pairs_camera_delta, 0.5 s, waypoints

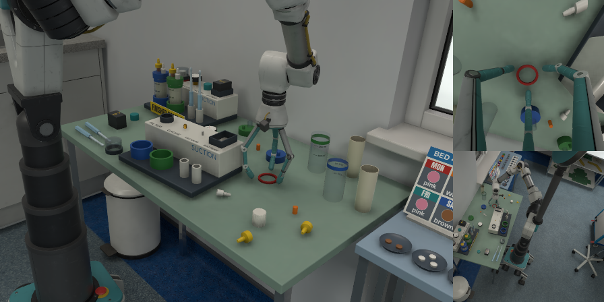R 110 60 1205, -4 90 44, -65 -35 67, 72, tips 0 -43 200, 37 21 199, -37 21 199. Base. Camera 1394, 3 -90 -44

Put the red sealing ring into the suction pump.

position x=-1 y=+9 z=+4 grip=+1 thumb thumb_x=+0 thumb_y=+0 thumb_z=+0 index index_x=+0 index_y=+0 index_z=+0 middle middle_x=+0 middle_y=+0 middle_z=+0 | base forward=+0 left=+0 turn_left=+0.0
